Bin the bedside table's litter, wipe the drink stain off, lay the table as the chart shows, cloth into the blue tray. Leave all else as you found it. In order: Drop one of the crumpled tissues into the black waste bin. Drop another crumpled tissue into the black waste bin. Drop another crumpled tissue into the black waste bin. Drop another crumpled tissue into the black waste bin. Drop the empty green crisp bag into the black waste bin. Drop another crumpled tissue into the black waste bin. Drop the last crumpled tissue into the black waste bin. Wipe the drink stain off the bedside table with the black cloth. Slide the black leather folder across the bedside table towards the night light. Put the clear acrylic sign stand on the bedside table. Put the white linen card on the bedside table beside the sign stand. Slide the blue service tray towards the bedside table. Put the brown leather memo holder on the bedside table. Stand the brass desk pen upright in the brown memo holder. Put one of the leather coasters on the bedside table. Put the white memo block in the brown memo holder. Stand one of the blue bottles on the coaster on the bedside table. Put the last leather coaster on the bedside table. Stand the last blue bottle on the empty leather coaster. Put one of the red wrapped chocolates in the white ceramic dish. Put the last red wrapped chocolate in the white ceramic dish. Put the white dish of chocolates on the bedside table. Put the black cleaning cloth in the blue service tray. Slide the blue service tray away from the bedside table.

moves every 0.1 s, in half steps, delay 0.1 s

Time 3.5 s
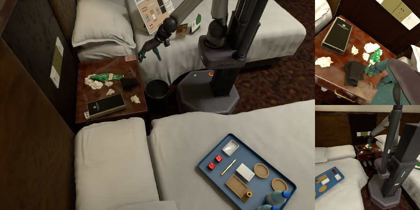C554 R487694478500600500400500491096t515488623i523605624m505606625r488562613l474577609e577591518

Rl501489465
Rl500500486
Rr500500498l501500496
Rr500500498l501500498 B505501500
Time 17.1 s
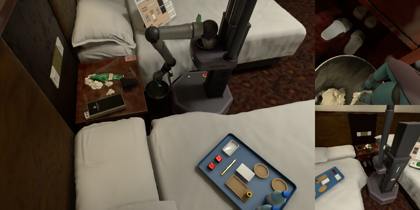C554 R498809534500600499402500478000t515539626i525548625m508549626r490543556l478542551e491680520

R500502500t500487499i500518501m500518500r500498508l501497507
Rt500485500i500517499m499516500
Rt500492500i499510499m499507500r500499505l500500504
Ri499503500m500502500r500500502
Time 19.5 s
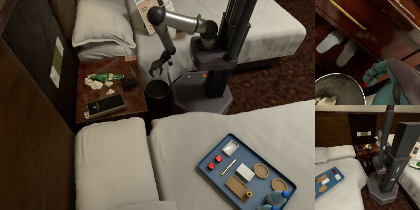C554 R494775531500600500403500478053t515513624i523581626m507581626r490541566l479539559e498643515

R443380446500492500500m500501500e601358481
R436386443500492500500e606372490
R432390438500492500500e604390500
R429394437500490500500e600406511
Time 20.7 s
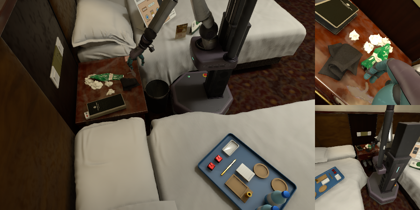C554 R462725501501600500406501465060t515509624i523584626m507584625r490541566l479539559e534601525

R438462443498496502500
R423462426498494502500
R409472409
R405486402
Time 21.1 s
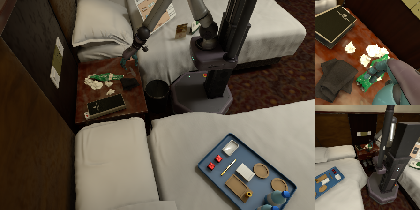C554 R451719492500600500407500464060t515509624i523584626m507584625r490541566l479539559e528606539

R403504400
R403518398
R405528400
R410530407
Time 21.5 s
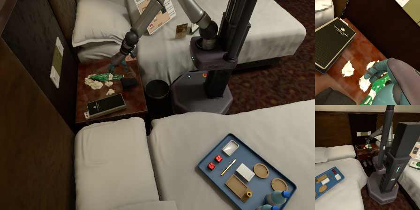C554 R435719476500600500407500462060t515509624i523584626m507584625r490541566l479539559e515617536

R425526423
R442520440e455566461
R466512463
R483506482
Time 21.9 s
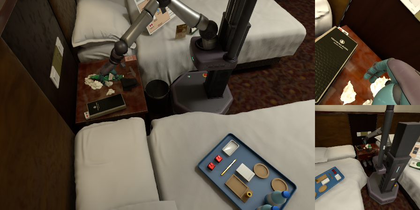C554 R422724462501600500407500462060t515509624i523584626m507584625r490541566l479539559e504630527

hold
R500498500
hold
hold
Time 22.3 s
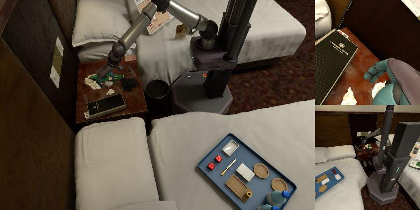C554 R419725459500600500407500462060t515509624i523584626m507584625r490541566l479539559e502632526

hold
hold
R502496502
hold
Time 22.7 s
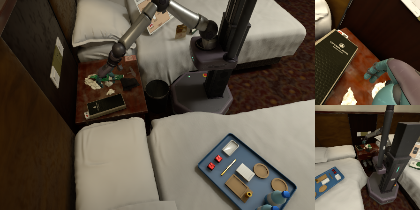C554 R419725459500600499407500462060t515509624i523584626m507584625r490541566l479539559e503632526

hold
hold
R504524503
R505550505t500506500i500496500m500495500
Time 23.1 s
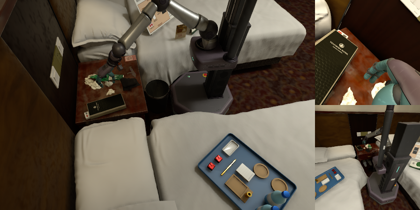C554 R419724459500600499407500462060t515509624i523584626m507584625r490541566l479539559e503632526

R505580507502498500500
R505592505i500496500m500495500
R503586505t500501500i500499500m500499500
R504570503t500506499i500497499m500497499l500500499
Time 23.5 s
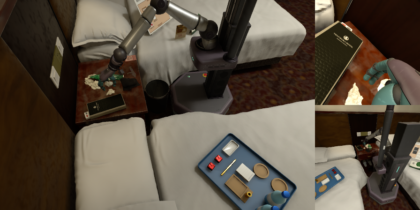C554 R420735460500600500408500462051t515514624i523580626m506579625r490541566l479539559e501636523

R502540502t500502500i500497500m500498500l500500501
R502518502t500505500i500496500m500496500l500500499
Rt500499500i501500500m500501500l500500501
R502500502t500504500i500495500m500495500
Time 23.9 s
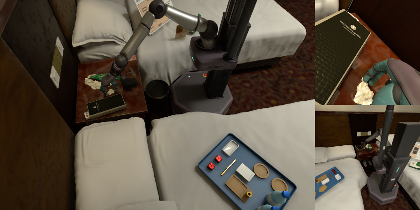C554 R420744460500600500408500461044t515518624i523577626m506576625r490541566l479539559e499640520

Ri500495500m500495500
hold
Rt500503500i500495500m500495500
Rt500503500i500495500m500495500
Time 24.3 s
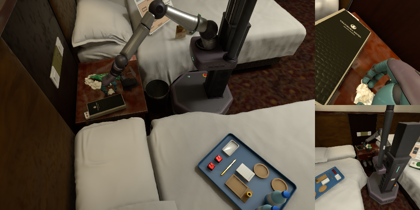C554 R420745460500600500408500462036t515521624i524572625m506571625r490541566l478539560e499640520

Rt500503500i500495500m500495500
Rt500504500i500495500m500495500
Ri500495500m500495500
Rt500504500i500495500m500495500
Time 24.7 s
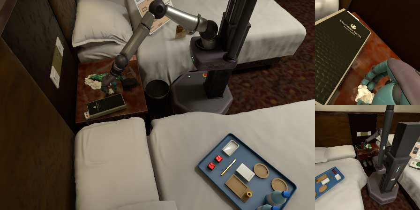C554 R420745460500600500408500462026t515524624i524566626m506566625r490541566l478539560e499640520

Rt500504500i500494500m500495500
Rt499504500i500494500m500495500
Rt499504500i500494500m500495500
Rt500504500i500494500m500495500
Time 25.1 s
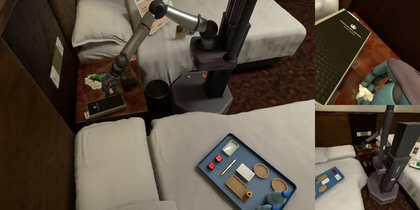C554 R420744460500600500408500462015t515529624i524559626m506559625r490541566l478539560e499640520

Rt500504500i500494500m500495500
Rt500504500i500494499m500495500
Rt500504500i500493499m500495500
Rt500505500m500494500
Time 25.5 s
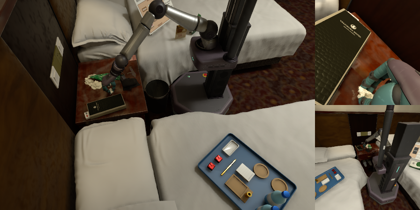C554 R420744460500600500408500462005t515533624i524553626m506554626r490541566l478539560e499640520

Rt500505500m500495500
Rt500505500
Rt500506500
Rt500507500
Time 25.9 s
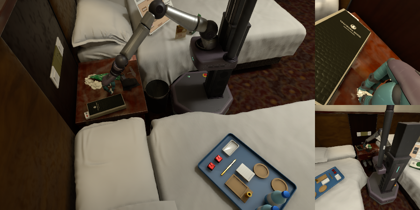C554 R420744460500600500408500462000t515536625i524548625m507548626r490541566l478539560e499640520

Rt500507498m499496498l501500499
Rt501514495i498495498m499493496r500500498l501500498
Rt502520492i497491497m499490494r500500497l501500497
Rt502521492m499489494
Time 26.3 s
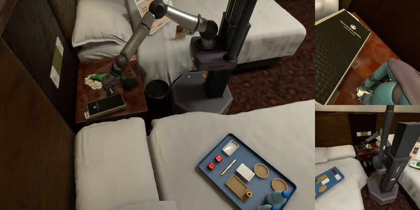C554 R420744460500600500408500462000t515538626i524548625m506549626r490541565l479539559e499640520

Rr500500497l501500497
Ri496492497m497490494r500500497
Rl500500498
Rr500500497l500500498
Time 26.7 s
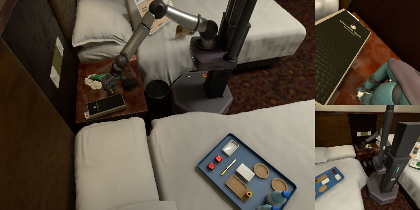C554 R420744460500600500408500462000t515538625i524547625m507548626r490540561l479539556e499640520

Rt502521492l500500498
Rr500501497l500501498
R502484500l500501498e499500514
R502458500r500501498e504488523
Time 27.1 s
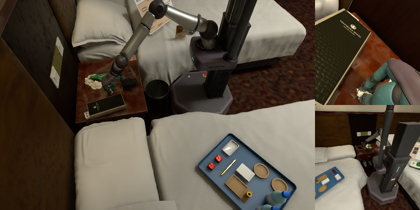C554 R420744460500600500408500462000t515538625i523548625m508549626r490540558l479540553e499640520

R508426510r500501499l500501499e516464534
R522402523l500501499
R544404545r500501499l500501499
R570428568r499501499
